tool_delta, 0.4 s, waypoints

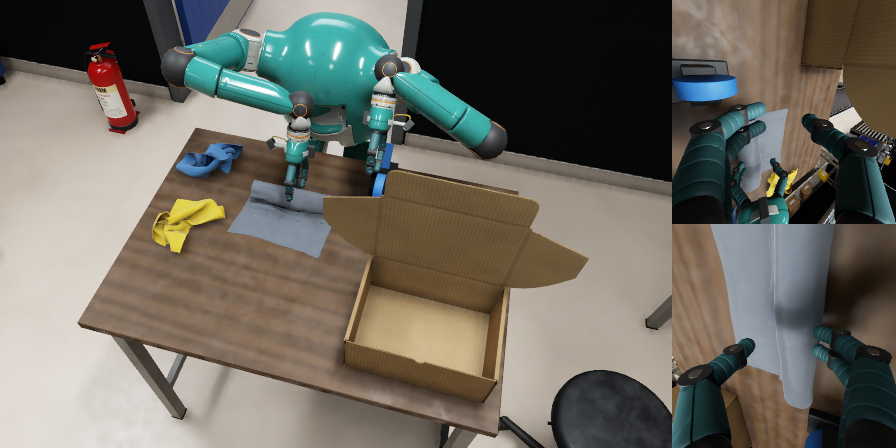R -105 1113 946, -10 93 -35, 23 37 90, 64, tips 0 -41 145, 12 40 147, -12 40 147. L 96 993 915, -15 78 -61, -20 -62 -76, 40, tips 0 29 146, 12 -28 147, -12 -28 147. Base. Camera 1184, 1 80 60, 100 -1 0

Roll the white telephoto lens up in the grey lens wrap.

R500488506500500500499i500500500m500501500 L500500500t500500500i500500500m500500500 B500500500
